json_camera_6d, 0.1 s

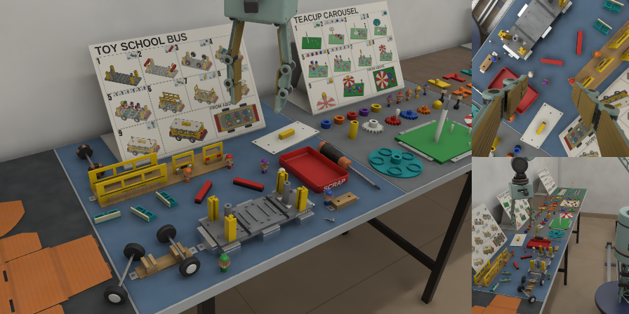R 45 -127 876, -1 84 54, -91 -23 35, 84. Base. Camera 579, 2 -84 -54
{"arm": {"position": [0.045, -0.127, 0.876], "rotation": [-0.416, 0.483, -0.770, -0.909, -0.233, 0.345], "gripper": 0.084}, "base": [0.000, 0.000, 0.000]}

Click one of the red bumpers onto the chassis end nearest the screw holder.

{"arm": {"position": [0.044, -0.108, 0.888], "rotation": [-0.416, 0.483, -0.770, -0.909, -0.234, 0.345], "gripper": 0.084}, "base": [0.000, 0.000, 0.000]}
